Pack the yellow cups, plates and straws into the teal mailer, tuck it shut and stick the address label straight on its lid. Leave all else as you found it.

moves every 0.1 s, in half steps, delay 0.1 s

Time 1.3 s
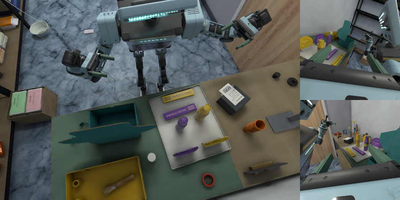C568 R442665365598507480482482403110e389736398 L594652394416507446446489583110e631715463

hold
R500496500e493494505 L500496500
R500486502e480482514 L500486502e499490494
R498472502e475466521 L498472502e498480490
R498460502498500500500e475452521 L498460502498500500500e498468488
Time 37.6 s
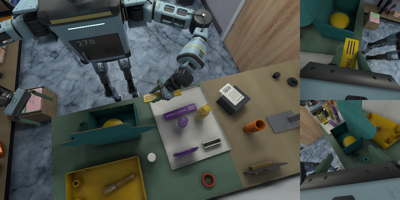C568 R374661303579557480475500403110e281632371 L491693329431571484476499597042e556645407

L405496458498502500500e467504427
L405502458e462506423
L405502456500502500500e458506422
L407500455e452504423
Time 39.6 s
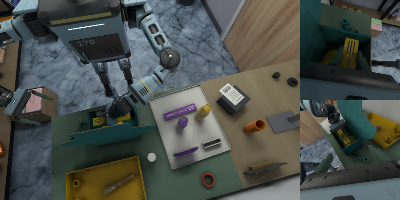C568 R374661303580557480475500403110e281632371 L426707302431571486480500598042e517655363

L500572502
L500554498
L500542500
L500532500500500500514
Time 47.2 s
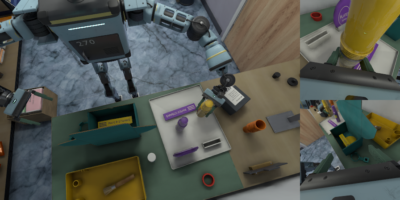C568 R374661303580557480475500403110e281632371 L567704317451562439424505565055e558649416

L503462554517510469500
L499464553517510469500
L488466545517510469500
L474466535517510469500
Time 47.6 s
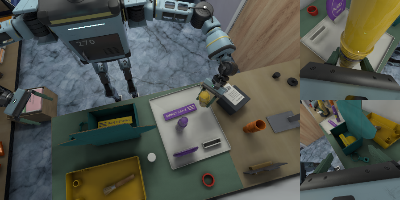C568 R374661303580557480475500403110e281632371 L565696328463579450431513572055e561641427

L452472517515510471500
L430478496515508471500
L413484479514508475500
L408488472510506478500e495488450
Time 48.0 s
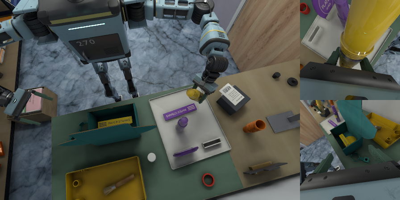C568 R374661303580557480475500403110e281632371 L551691328477590462440518578055e561639426

L405490470511506480500
L407488470511506480500
L407488470509506482500
L405488468509506482500
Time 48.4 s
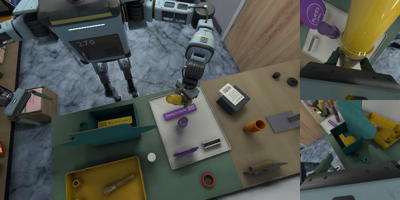C568 R374661303580557480475500403110e281632371 L533689322488594469445520581055e559637416

L405488468511506480500
L405488468511508480500e457478406
L405490470511506480500
L405486468509506480500
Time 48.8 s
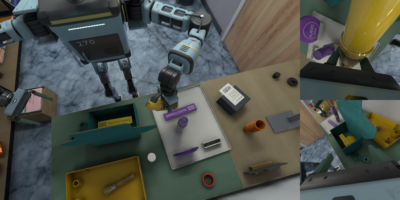C568 R374661303580557480475500403110e281632371 L510686315502597477453521586055e549632392

L405494470511506480500
L407494470510508478500
L405498468512508476500
L407502468514508473500
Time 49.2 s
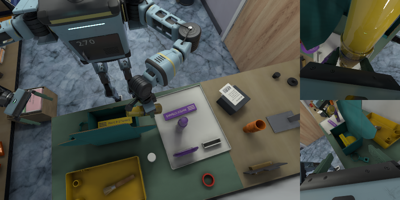C568 R374661303579557480475500403110e281632371 L490685308518597485461521590055e532629372

L405506470514510473500e382486417
L409510469513510471500
L409516469515510469500
L409522469515510469500
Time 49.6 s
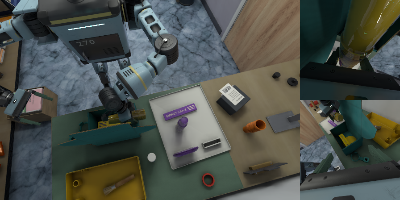C568 R374661303579557480475500403110e281632371 L470688301538592494472517594055e505628356

L420534471514508473500
L435550475511508480500
L454552482508506486500
L469542487505504491500
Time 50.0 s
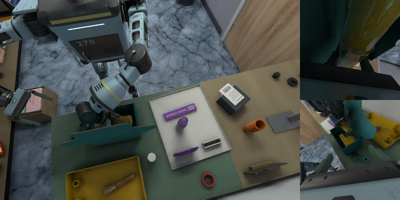C568 R374661303579557480475500403110e281632371 L456697296552585500480512597055e479635351

L484524493501502496500
hold
L500502498
hold
hold
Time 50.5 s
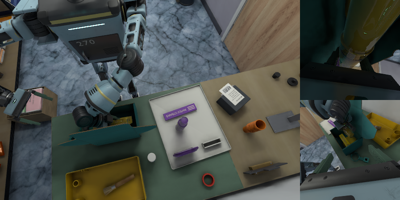C568 R374661303580557480475500403110e281632371 L454700295554584500481512597055e474638351

L500514500
L500536498
L500556498
L499564496
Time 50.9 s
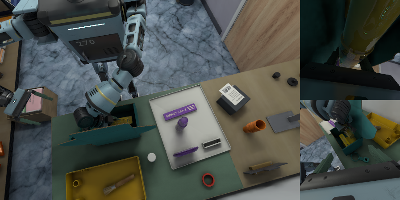C568 R374661303580557480475500403110e281632371 L454705294554584500481512597055e472642351

L499560496
L498552498
L498540498
L500532500500500500514
